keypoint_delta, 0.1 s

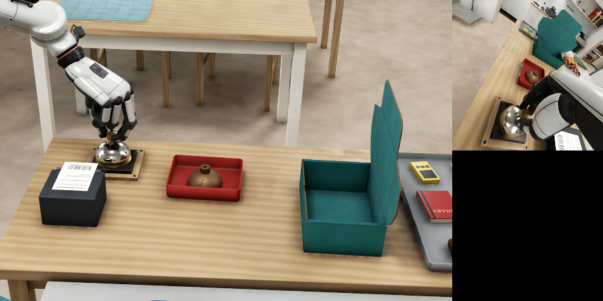R -251 790 1423, -1 100 0, 95 1 -30, 17, tips 21 46 176, 33 85 178, 8 84 178, -14 60 80, -31 59 72. Base. Camera 887, 1 51 86, 100 -3 0

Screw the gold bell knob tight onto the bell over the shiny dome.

R501501500518499501482499494t500512497i499495498m500495498r500500500l501500500 B500500500
